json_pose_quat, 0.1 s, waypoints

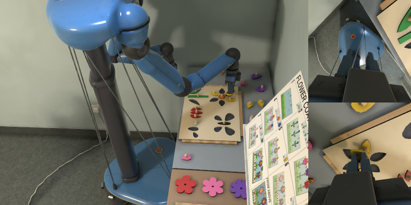R 533 13 69, -1 -1 -100, -46 -89 1, 10. L 222 160 73, 0 0 -100, 46 -89 0, 35. Base. Camera 133 -1282 1185, -1 76 -65, 99 -9 -13
{"right": {"position": [0.533, 0.013, 0.069], "rotation": [0.004, 0.971, -0.238, -0.002], "gripper": 0.010}, "left": {"position": [0.222, 0.160, 0.073], "rotation": [0.001, -0.972, -0.234, -0.003], "gripper": 0.035}, "base": [0.000, 0.000, 0.000]}

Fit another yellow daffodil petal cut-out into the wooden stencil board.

{"right": {"position": [0.539, 0.043, 0.062], "rotation": [0.004, 0.969, -0.246, -0.002], "gripper": 0.000}, "left": {"rotation": [-0.001, -0.972, -0.234, -0.003]}}
